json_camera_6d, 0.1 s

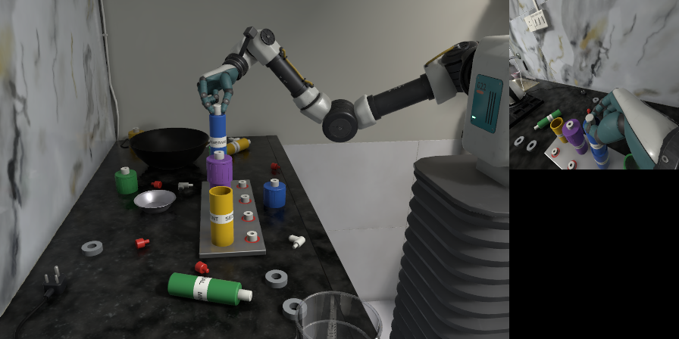R -90 -145 1009, 14 90 -41, -96 2 -30, 3, tips 19 35 124, 16 60 125, 7 45 63, -10 43 56, -22 41 51. Base. Camera 503, 0 -93 -37
{"arm": {"position": [-0.090, -0.145, 1.009], "rotation": [0.259, -0.438, -0.861, -0.955, 0.015, -0.296], "gripper": 0.003, "thumb": [0.019, 0.035, 0.124], "index": [0.016, 0.060, 0.125], "middle": [0.007, 0.045, 0.063], "ring": [-0.010, 0.043, 0.056], "little": [-0.022, 0.041, 0.051]}, "base": [0.000, 0.000, 0.000]}

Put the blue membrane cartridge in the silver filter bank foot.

{"arm": {"position": [-0.091, -0.139, 1.012], "rotation": [0.245, -0.437, -0.865, -0.958, 0.030, -0.287], "gripper": 0.000, "thumb": [0.021, 0.069, 0.106], "index": [0.023, 0.025, 0.106], "middle": [0.007, 0.045, 0.063], "ring": [-0.010, 0.042, 0.056], "little": [-0.021, 0.041, 0.051]}, "base": [0.000, 0.000, 0.000]}
